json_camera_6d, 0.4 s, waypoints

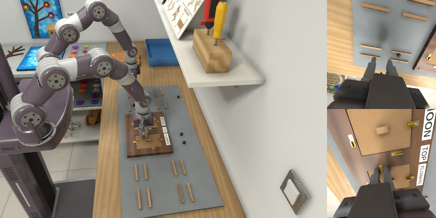R -100 127 1232, -3 78 62, 99 -8 15, 15. L -181 -142 1450, -2 78 63, 17 62 -77, 32. Base. Camera 1709, 3 -78 -62
{"right": {"position": [-0.100, 0.127, 1.232], "rotation": [-0.162, -0.621, 0.767, 0.986, -0.077, 0.147], "gripper": 0.015}, "left": {"position": [-0.181, -0.142, 1.450], "rotation": [0.986, -0.085, 0.144, 0.165, 0.620, -0.767], "gripper": 0.032}, "base": [0.000, 0.000, 0.000]}

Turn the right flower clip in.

{"right": {"position": [-0.087, 0.125, 1.209], "rotation": [0.145, -0.613, 0.776, 0.989, 0.118, -0.092], "gripper": 0.014}, "left": {"position": [-0.181, -0.141, 1.450], "rotation": [0.986, -0.084, 0.144, 0.165, 0.620, -0.767], "gripper": 0.032}, "base": [0.000, 0.000, 0.000]}
